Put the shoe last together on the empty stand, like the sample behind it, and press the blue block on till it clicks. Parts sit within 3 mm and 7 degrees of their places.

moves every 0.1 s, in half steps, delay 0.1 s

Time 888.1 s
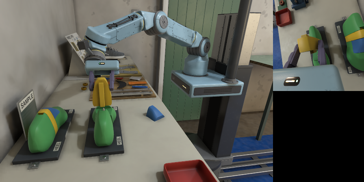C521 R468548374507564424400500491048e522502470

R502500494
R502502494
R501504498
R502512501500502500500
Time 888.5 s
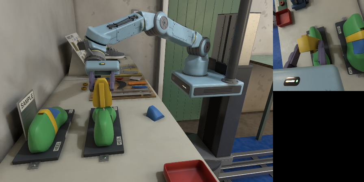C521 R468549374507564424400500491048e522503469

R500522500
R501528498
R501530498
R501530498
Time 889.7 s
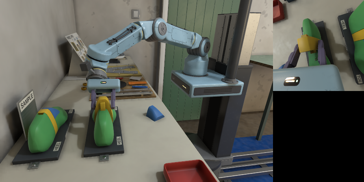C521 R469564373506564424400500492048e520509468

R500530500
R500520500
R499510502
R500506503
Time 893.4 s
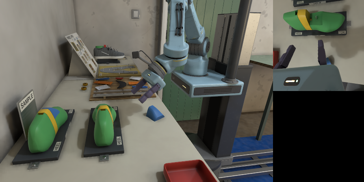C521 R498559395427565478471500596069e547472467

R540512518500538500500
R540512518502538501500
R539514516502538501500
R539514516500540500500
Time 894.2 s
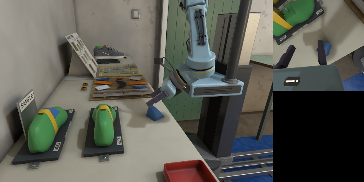C521 R515565403427564521528500596069e559479454

R538516514501538498500e508528478
R535518514501538498500
R529518515500538500500
R528518511500536500500
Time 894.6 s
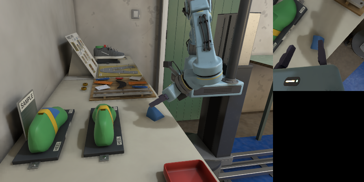C521 R523569406436565542555500584069e562485449

R519514509500528500500
R512512508500520500500
hold
R502504501
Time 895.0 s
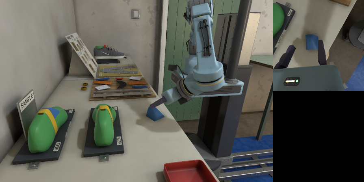C521 R527572408445565553569500572069e563490446

hold
hold
R496516505
R491534508
R483544507
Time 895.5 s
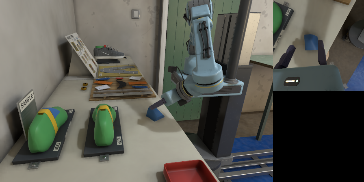C521 R527574409445565553569500572069e562491446

R482546503
R486536501
R492522501
R494508500500502500500
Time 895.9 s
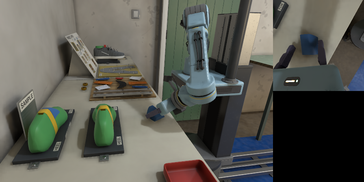C521 R523582409445565553569500572069e560497444

R497504500
hold
hold
R500500500500500500460
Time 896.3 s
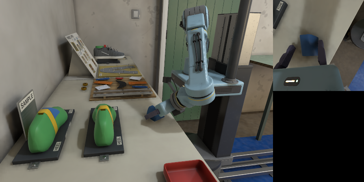C521 R523583409446565554570500571069e559498444

R500500500500500500460
R500500500500500500460
R500500500500500500460
R500500500500500500490
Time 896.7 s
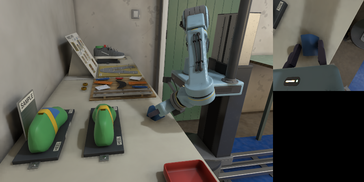C521 R523583409446565554570500571049e559498444

R500500500500500500490
R500498500500498500490
R498486499
R494474498500494500500
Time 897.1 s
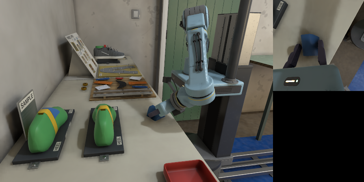C521 R523583409445565553569500572049e559498444

R487472494500482500500
R479478490500470500500e494470516
R474480488500464500500e490468521
R469480487499462502500e490468521
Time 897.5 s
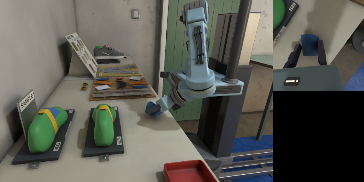C521 R520578408438565544557499582049e559493446

R469480487499460502500
R469480487500462500500
R468482485500462500500
R468482483500462500500
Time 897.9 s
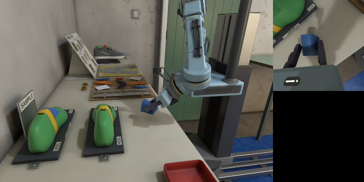C521 R513573405427564524532500595049e557486451

R466482484500462500500
R466482484500462500500
R468482485500462500500
R468484485500462500500
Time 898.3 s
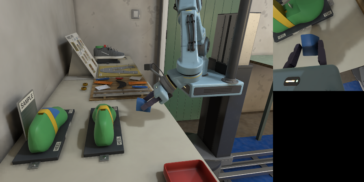C521 R506570401423564503503499600049e554480456

R466484484500464500500
R466484484500464500500e471484533
R468484485499462502500
R468484485498462499500
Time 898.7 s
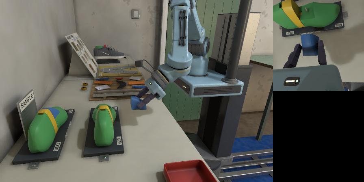C521 R498566397426564482476499597049e549476462

R469484484498462499500
R468484485500464500500
R468484485500462500500
R469484484500462500500
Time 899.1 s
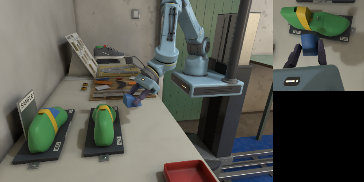C521 R492563394434565462450499586049e543474469

R471486485500462500500
R471486485500462500500
R471488485498462499500
R469488487498462499500
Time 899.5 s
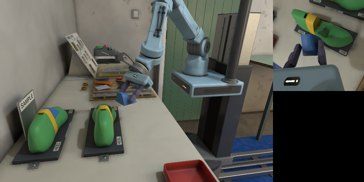C521 R485560390447565445427499569049e536474476

R469488487500462500500
R472488486500462500500
R473490485500462500500
R474490488500464500500
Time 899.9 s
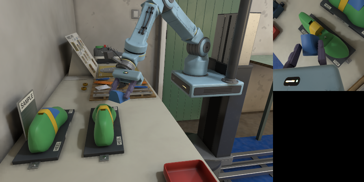C521 R479557387465565432411499545049e528477481

R474492488498464499500
R472492489498462499500
R475494489500462500500
R478494489500462500500
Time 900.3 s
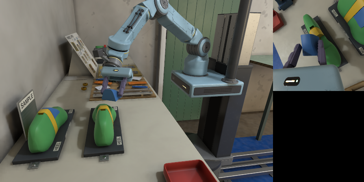C521 R473556385485565425402500519049e523483482

R479496490500462500500
R480502493500462500500
R485504493498464499500
R487506494498468499500
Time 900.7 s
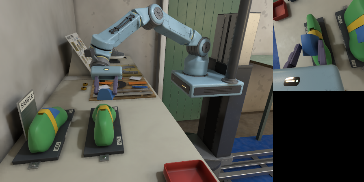C521 R469555383507565424400500491049e517495480

R491510498500476500500
R496512499500484500500
R498506499500492500500
R498504499
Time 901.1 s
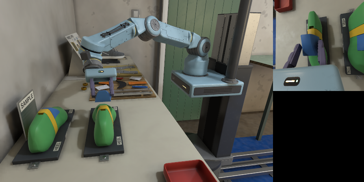C521 R467557382519564426403500475049e514508477

hold
hold
hold
R501512498
R501526498
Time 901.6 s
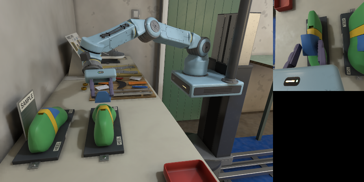C521 R467558382519565426403500475049e514509477

R503534497
R501530498
R501522498
R500516497
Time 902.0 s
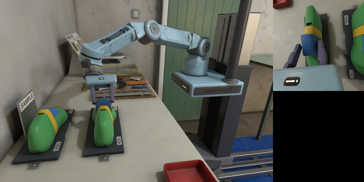C521 R468564382519565426403500475049e513512476

R500514497
R501514498
R500514500
R500512500
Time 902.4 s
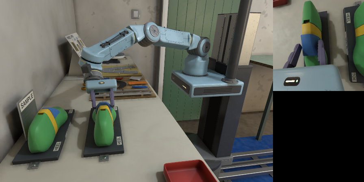C521 R468567381519565426403500475049e513514475

R500510500
hold
R500504500
hold
hold
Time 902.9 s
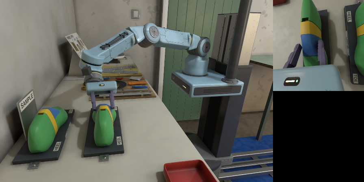C521 R467569381519564426403500475049e513515475

R500510497
R502518494
R502524491
R504530490
R503534490
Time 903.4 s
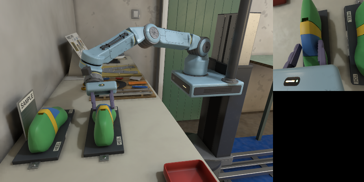C521 R467569381520564426403501475049e513517475

R505538488
R503540487
R503542487
hold
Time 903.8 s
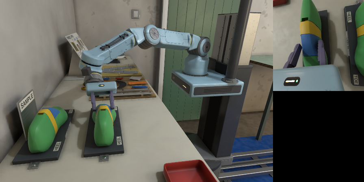C521 R467569381520563425403500475049e513518475

R503540487
R504530490
R502518494
R503508497
R502498501
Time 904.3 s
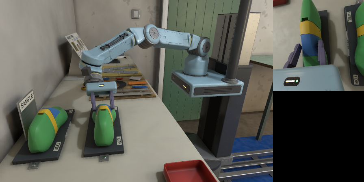C521 R467569381520564425403500475049e513517475

R502492501
R500486500
R501486498
R501490498
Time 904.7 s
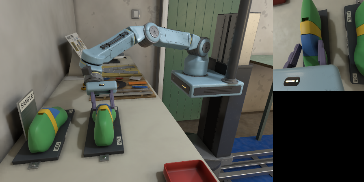C521 R467568381519565426403500475049e513515475

hold
hold
hold
R500504500e495506506
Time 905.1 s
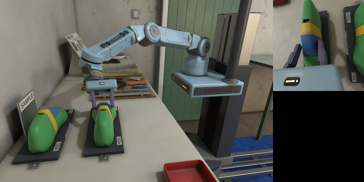C521 R467567381519565426403500475049e513514475

R500510500
R500512500
R500508500500500500514
hold
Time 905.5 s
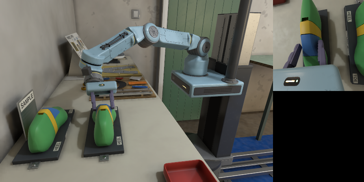C521 R467569381519565426403500475049e513516476

hold
hold
hold
R499498502
R495490503500500500509
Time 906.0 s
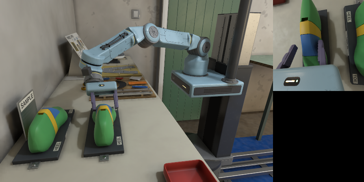C521 R467569381519565426403500475063e513516476

R494462510
R498436517
R526424509498500499500
R558430497497500497500
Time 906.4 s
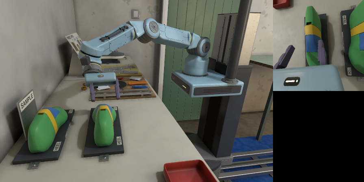C521 R467559384519564426403499475072e513510478

R579442489496500499500
R579456489496500499500e524424521
R562472490e517450517
R539482497e512468510
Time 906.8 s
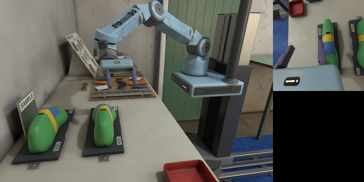C521 R483548381520562424403500475072e518491482

R518490500
R508496499
hold
hold
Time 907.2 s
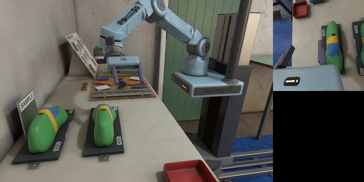C521 R487546381520562424403500475072e520487484

hold
hold
hold
hold
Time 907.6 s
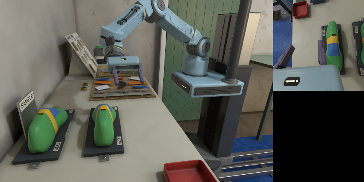C521 R487546381520562424403500475072e520487484

hold
hold
hold
hold
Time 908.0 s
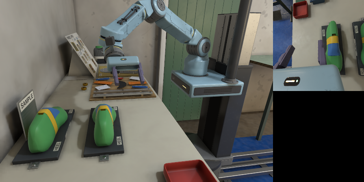C521 R487546381520562424403500475072e520487484

done
